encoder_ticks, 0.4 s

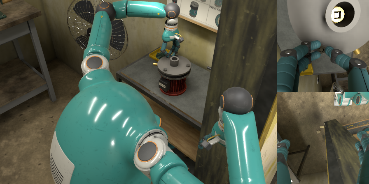R joints -46 97 115 134 -42 114 147, 182 -344 301, 0 0 -100, 0 100 0, 126, tips 0 -75 146, 12 74 147, -12 74 147. L joints 115 83 -87 98 -73 89 -139, 494 319 177, 0 0 -100, -100 -4 0, 7, tips 0 12 145, 12 -12 147, -12 -12 146. Torso joints 440. Base. Camera -272 -660 1024, 38 64 -66, 85 -53 -3
1524,3152,3354,3570,1575,3350,3718,126,0,-75,146,12,74,147,-12,74,147,3355,2993,1057,3166,1220,3062,471,7,0,12,145,12,-12,147,-12,-12,146,440,0,0,2048

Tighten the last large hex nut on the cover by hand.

1524,3151,3353,3570,1574,3350,3717,126,0,-75,146,12,74,147,-12,74,147,3335,2991,1083,3163,1213,3073,150,14,0,16,145,12,-17,147,-12,-16,146,440,0,0,2048
